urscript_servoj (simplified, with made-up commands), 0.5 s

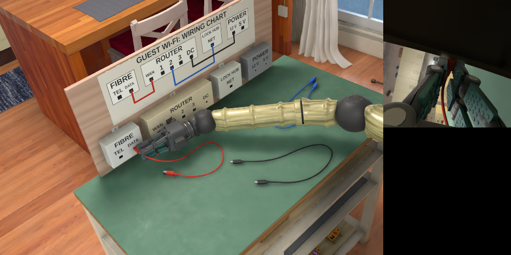R joints 80 0 89 56 0 -39 -10, 850 429 75, -10 100 0, 0 0 -100, 12. Torso joints 524. Camera -137 584 970, 73 -24 -64, -42 -90 -13
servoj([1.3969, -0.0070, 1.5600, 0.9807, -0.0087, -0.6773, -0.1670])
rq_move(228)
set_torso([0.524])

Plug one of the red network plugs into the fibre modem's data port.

servoj([1.3970, -0.0033, 1.5594, 0.9872, -0.0085, -0.6734, -0.1655])
rq_move(255)
